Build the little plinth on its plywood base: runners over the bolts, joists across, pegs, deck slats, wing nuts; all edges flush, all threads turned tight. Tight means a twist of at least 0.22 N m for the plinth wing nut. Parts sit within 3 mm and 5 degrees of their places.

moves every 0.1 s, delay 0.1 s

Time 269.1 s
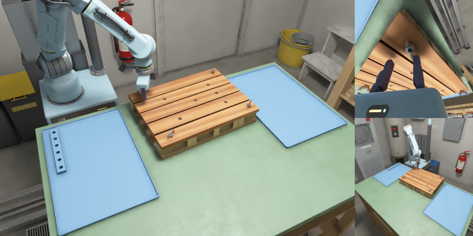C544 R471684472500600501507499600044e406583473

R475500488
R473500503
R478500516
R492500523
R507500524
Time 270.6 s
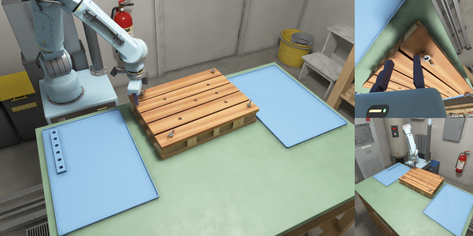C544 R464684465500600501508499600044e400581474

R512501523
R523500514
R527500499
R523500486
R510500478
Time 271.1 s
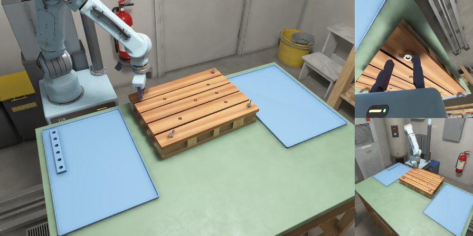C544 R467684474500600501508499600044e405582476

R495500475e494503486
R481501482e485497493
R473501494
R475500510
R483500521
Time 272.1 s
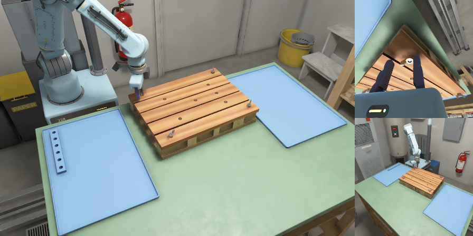C544 R465685474500600501508499600044e403581476

R509500476
R491501476
R478501483
R475500499500500500500
R478500511
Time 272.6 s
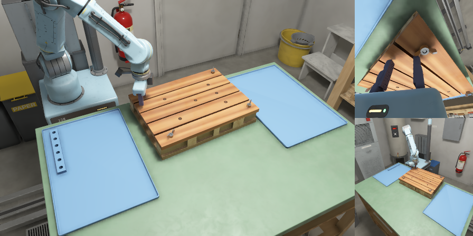C544 R467685465500600501508499600044e403583472

R487500511
R495499504
R500494500
R503489501
R510492511
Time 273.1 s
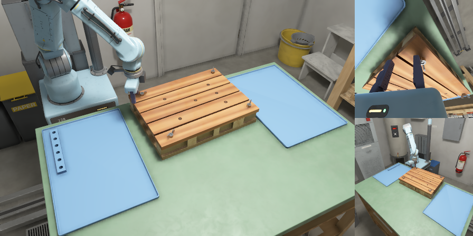C544 R461684468500600501508499600044e399580475

R517497521
R514500517
R505500506
R500500500
hold
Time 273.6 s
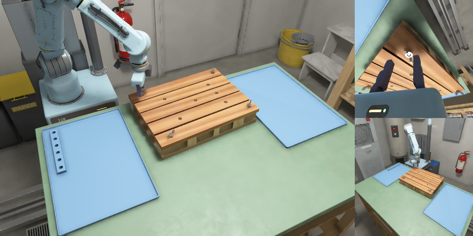C544 R466682474500600501508499600044e402580477

R500500500500499500490
R500501500500496500500
R500503500499493500485
R500507500499493500500
R500510500500494500500
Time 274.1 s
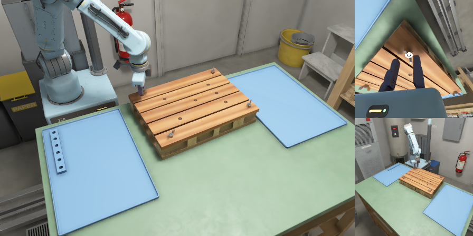C544 R466682474500600501503499600031e402580477

R500512499500496500500
R500511497500499500471
R500507498
hold
hold
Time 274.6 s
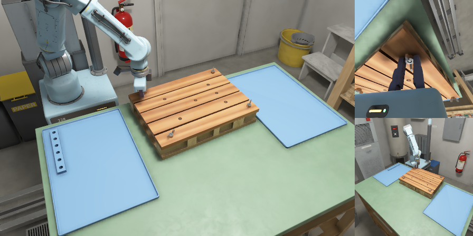C544 R466687473500600500496500600017e405582474

hold
hold
R500501501500502500500
R500501500500511500500
R501501500500522500500
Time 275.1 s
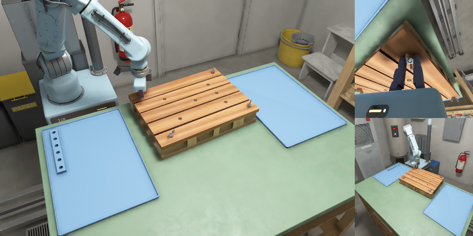C544 R466687473500600500496500600016e405582474

R502501500500536500500
R503501499500546500500
R503501499500550500500
R503501498500553500500
R502501498500551500500e505500508
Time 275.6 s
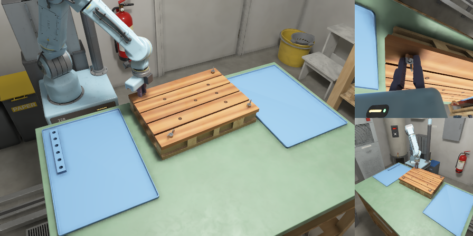C544 R467687473500600500554500584016e407581479

R501501498500549500500
R501500498500539500500
R500500499500527500500
R500500498501527500500
R500500498500532500500
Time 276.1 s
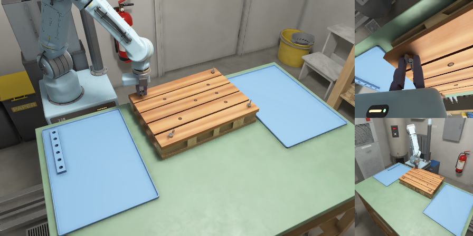C544 R468687472500600499599500517016e409581484

R500500497500536500500
R499500498500537500500
R499500498500537500500
R499500498500536500500
R498500498500536500500
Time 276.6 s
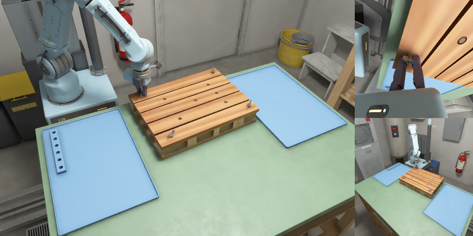C544 R468687470500600500586500450016e410581487

R498500498500536500500
R498500499500530500500
R499500499500522500500
R499500500501512500500
hold
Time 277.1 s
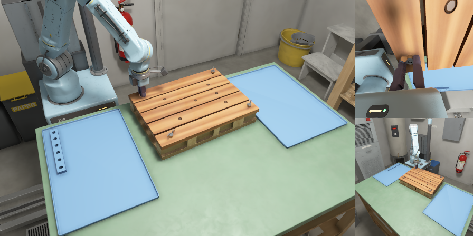C544 R467687470500600500547500412016e411580490

hold
R500500500500502500513
hold
hold
hold
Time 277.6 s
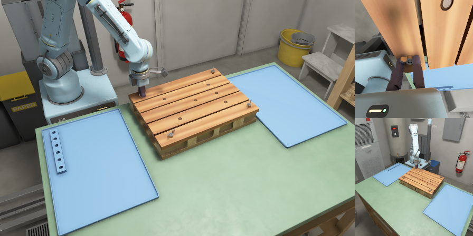C544 R467687469500600499544500410026e411580491

hold
R500496499
R501489497
R501475497
R500463499
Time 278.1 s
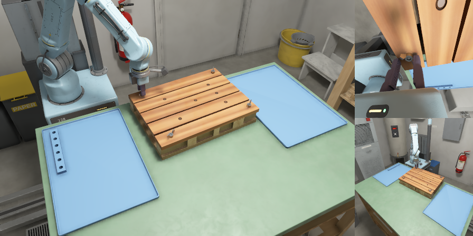C544 R467684469500600500543500410029e410580491

R500453501500499500500
R499451503500498501505
R497457507500492501500
R494467512500486500508
R493481514500483500500
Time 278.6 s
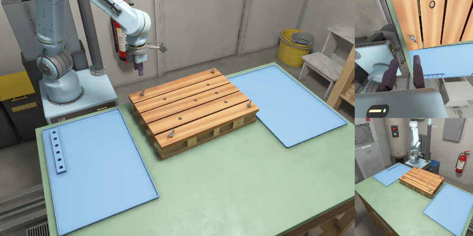C544 R467662470500600500548500412034e398575496

R493490515500482500505
R494495515500482500500
R493496515500482500504
R493496516500481501500
R493495516500482501505
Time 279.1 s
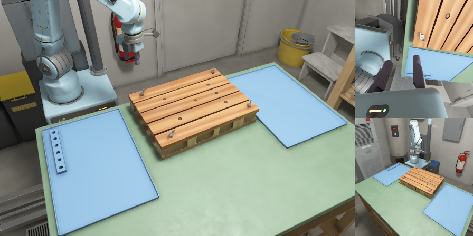C544 R463655478500600500574500433047e391573501

R493495516500482500500
R493495515500482500504
R493495516500482500500
R493496515501482500505
R493496515501482500500
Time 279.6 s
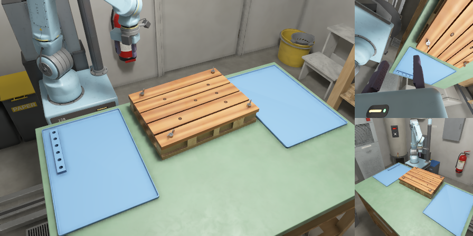C544 R459652488500600500594500466058e385571504

R494495515500482500504
R493495516500482500500
R492495516500482500505
R493495515500482500500
R494496514500483500500
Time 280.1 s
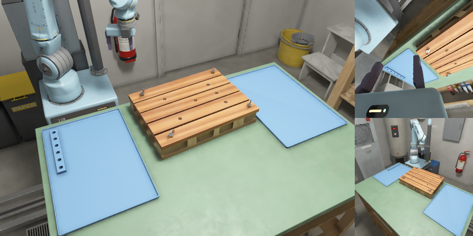C544 R455650496500600500600500497071e379571508

R495497510500488500500
R497498507500492501500
R499499504
R500500501500499500500
hold
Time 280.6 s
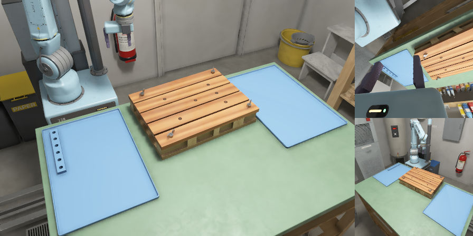C544 R453648501499600500599501517071e376571509

hold
hold
hold
hold
hold
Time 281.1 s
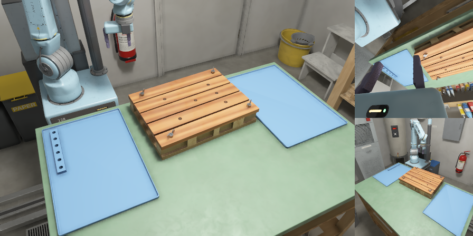C544 R453648501500600500598500517071e376571509

hold
hold
hold
hold
hold
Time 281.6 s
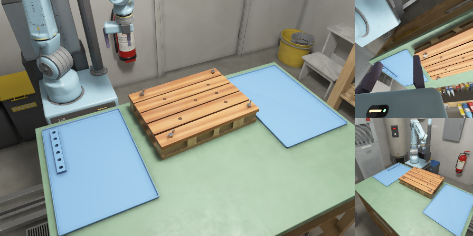C544 R453648501500600500599500517071e376571509

done
